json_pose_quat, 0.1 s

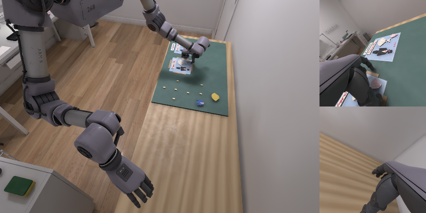R 486 -385 1039, 0 0 -100, 100 0 0, 96, tips 15 -12 123, 26 105 124, 5 106 125, -16 106 122, -40 102 103. L 250 544 840, 0 1 -100, 94 -35 -1, 43, tips 15 -9 119, 25 -91 121, 5 -43 74, -11 -40 66, -27 -37 59. Base. Camera 626 -488 1654, -31 53 -79, 84 53 3
{"right": {"position": [0.486, -0.385, 1.039], "rotation": [0.001, -0.707, -0.707, 0.000], "gripper": 0.096, "thumb": [0.015, -0.012, 0.123], "index": [0.026, 0.105, 0.124], "middle": [0.005, 0.106, 0.125], "ring": [-0.016, 0.106, 0.122], "little": [-0.040, 0.102, 0.103]}, "left": {"position": [0.250, 0.544, 0.840], "rotation": [0.006, -0.821, -0.571, -0.003], "gripper": 0.043, "thumb": [0.015, -0.009, 0.119], "index": [0.025, -0.091, 0.121], "middle": [0.005, -0.043, 0.074], "ring": [-0.011, -0.040, 0.066], "little": [-0.027, -0.037, 0.059]}, "base": [0.000, 0.000, 0.000]}

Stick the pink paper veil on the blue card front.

{"right": {"position": [0.486, -0.386, 1.040], "rotation": [0.000, -0.707, -0.707, 0.000]}, "left": {"position": [0.252, 0.542, 0.845], "rotation": [0.005, -0.822, -0.570, 0.000], "gripper": 0.052, "thumb": [0.016, 0.000, 0.119], "index": [0.024, -0.089, 0.120], "middle": [0.005, -0.044, 0.073], "little": [-0.027, -0.038, 0.059]}, "base": [0.000, 0.000, -0.001]}
